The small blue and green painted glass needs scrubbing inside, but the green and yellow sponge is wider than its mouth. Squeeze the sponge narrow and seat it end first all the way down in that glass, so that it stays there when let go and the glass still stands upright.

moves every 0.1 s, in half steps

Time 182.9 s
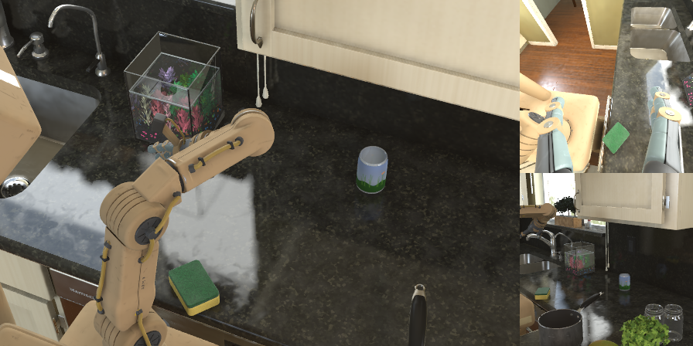C546 R451751492423561519525501597106t500437622i510562623m490562623e454724447

R503500501
R504500505500502500500
R506502508500504500500
R510506517500510500500
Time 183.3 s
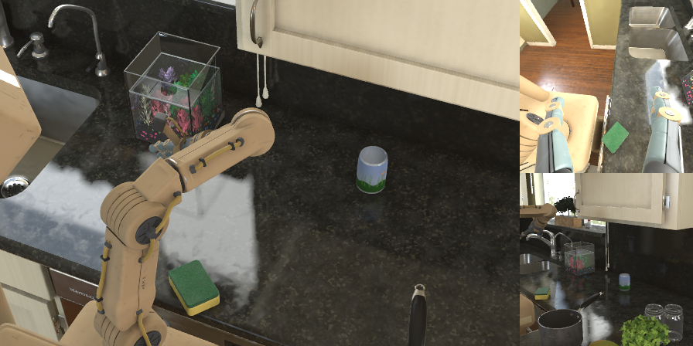C546 R451751493423561521527501596106t500437622i510562623m490562623e454724447

R515508526499516498500
R519510535499520498500t500501500i500499500m500499500
R524512542499526498500
R530514550498530496500t500503501i500498501m500498501
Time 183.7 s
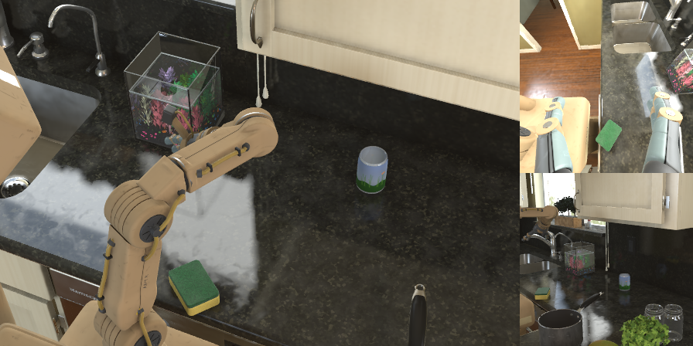C546 R455753501429562532542501591106t500438622i510561623m490561623e456724448

R535518554498534496500t500501500i500500499m500500499
R539520554500538496500t500502501i500498501m500498501
R543522553500538496500t500506502i500495501m500495501
R546524551498538496500t500501500i500499500m500499500
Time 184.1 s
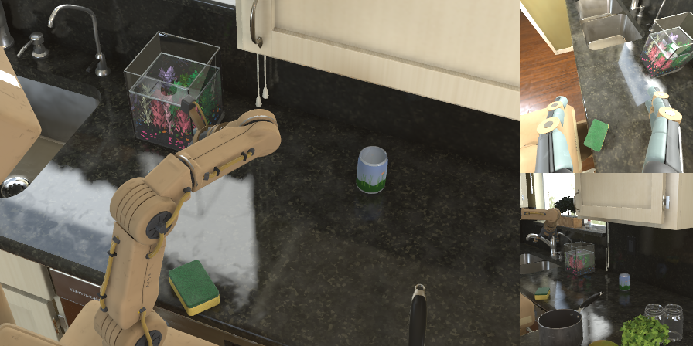C546 R463758514441564549565501576102t500441624i510558624m490558624e457725450

R549526548498540496500t500504501i500497501m500497501
R550526545498540496500t500498499i500501499m500501499
R551526542497538495500t500504501i500497501m500497501
R554526539496538495500t500499500i500501500m500501500
